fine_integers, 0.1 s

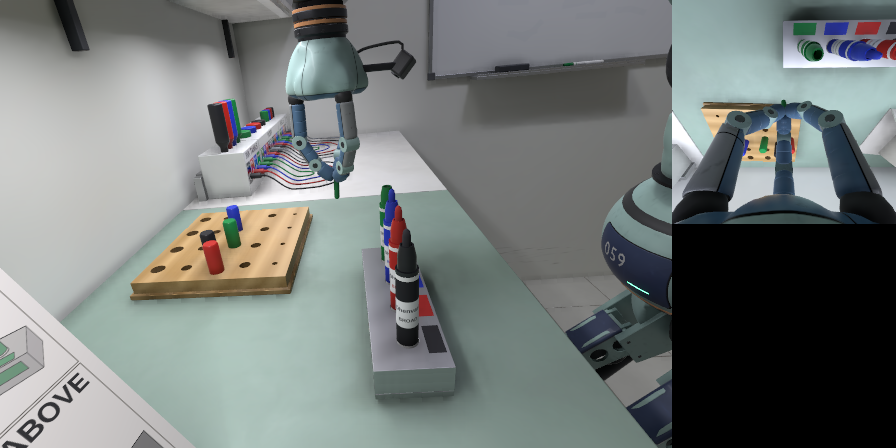R 499 73 154, -1 0 -100, 50 87 -1, 0, tips 0 -7 146, 9 5 146, -6 3 146. Base. Camera 475 514 277, 6 -91 -41, -100 -3 -9
49935,7286,15434,-8150,-30297,90,43,0,-733,14607,888,503,14587,-620,348,14601,0,0,0

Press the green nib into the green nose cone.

46489,9159,18234,-8137,-30211,94,0,0,5,14237,-142,-45,14015,398,-199,13968,-20,-7,1
